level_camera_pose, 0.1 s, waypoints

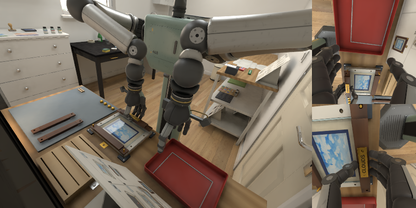R -60 442 533, 0 100 0, 60 0 80, 22, tips 0 -21 145, 23 18 146, 0 18 147, -23 18 147. L 90 355 334, -1 100 -1, -60 -1 -80, 105, tips 0 62 145, 23 -60 147, 0 -61 146, -23 -60 147. Base. Camera 498, 6 56 83, 99 -11 0
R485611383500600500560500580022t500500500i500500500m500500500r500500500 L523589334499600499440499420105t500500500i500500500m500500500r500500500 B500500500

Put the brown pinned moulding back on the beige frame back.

R485613383500600501560499580007t500517494i500491497m500491497r500491497 L523589333499600499440499420105m500500501
